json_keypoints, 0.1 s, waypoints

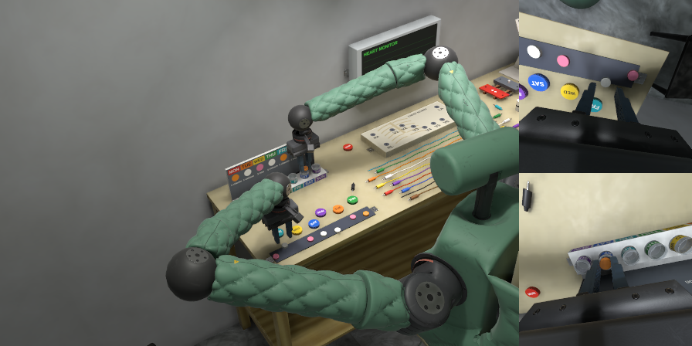R 773 -104 75, 0 0 -100, 26 97 0, 20. L 601 189 48, 0 0 -100, 26 96 0, 35. Base. Camera -366 1002 1279, 63 -49 -61, -68 -72 -12
{"right": {"points": [773.6, -104.0, 195.2, 768.0, -122.7, 75.2, 778.1, -84.5, 75.3]}, "left": {"points": [601.3, 188.9, 167.9, 608.6, 215.2, 47.9, 594.1, 162.4, 47.9]}, "base": [0.0, 0.0, 0.000]}

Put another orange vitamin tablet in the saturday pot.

{"right": {"points": [783.0, -107.4, 186.6, 777.5, -124.4, 66.6, 787.0, -89.8, 66.6]}, "left": {"points": [599.5, 189.9, 156.2, 606.6, 216.1, 36.2, 592.1, 163.3, 36.3]}}
